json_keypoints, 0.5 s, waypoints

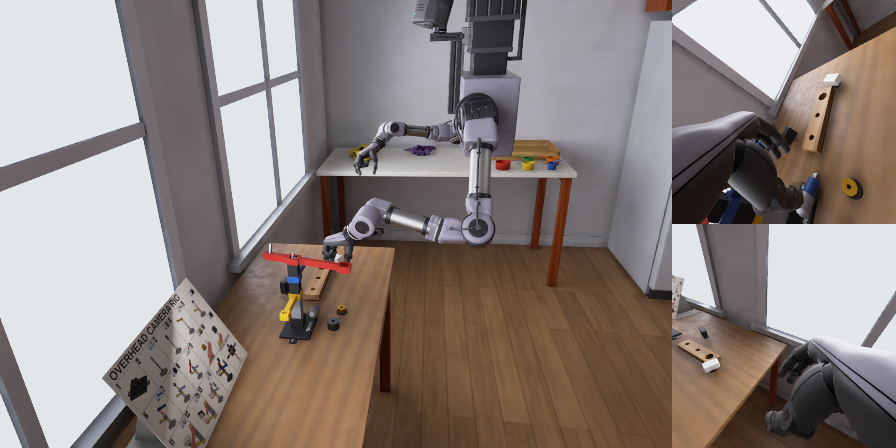R 460 -352 299, -8 46 -88, 99 17 0, 48, tips 15 16 124, 23 78 126, 5 79 125, -11 40 66, -27 38 59. L 468 363 191, 21 9 -97, -75 65 -10, 50, tips 15 -14 124, 23 -79 125, 5 -79 125, -11 -40 66, -27 -38 59. Base. Camera 178 1701 897, 19 -90 -38, -98 -19 -5
{"right": {"points": [469.3, -407.7, 404.6, 426.2, -357.9, 298.7, 493.0, -346.5, 298.6], "thumb": [15.0, 15.6, 124.4], "index": [23.3, 78.1, 125.7], "middle": [5.0, 78.6, 125.2], "ring": [-11.3, 40.2, 66.2], "little": [-27.0, 37.5, 59.4]}, "left": {"points": [443.1, 352.2, 307.9, 441.7, 385.5, 187.5, 494.2, 339.9, 194.6], "thumb": [15.1, -14.4, 124.4], "index": [23.4, -79.1, 125.3], "middle": [5.0, -79.3, 125.1], "ring": [-11.3, -40.4, 66.2], "little": [-27.1, -38.0, 59.2]}, "base": [0.0, 0.0, 0.000]}

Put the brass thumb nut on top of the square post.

{"right": {"points": [469.1, -407.9, 404.5, 426.0, -358.1, 298.7, 492.9, -346.6, 298.5], "thumb": [15.1, 15.5, 124.4], "index": [23.8, 78.1, 125.7], "ring": [-11.4, 40.3, 65.6], "little": [-27.4, 37.9, 59.0]}, "left": {"points": [455.8, 343.1, 205.3, 425.3, 352.5, 84.4, 494.5, 342.3, 86.4], "thumb": [15.2, -14.1, 124.4], "index": [23.6, -79.2, 125.3], "middle": [5.0, -79.3, 125.0], "ring": [-11.5, -40.6, 65.9], "little": [-27.4, -37.9, 59.3]}, "base": [-0.2, -0.2, 0.000]}
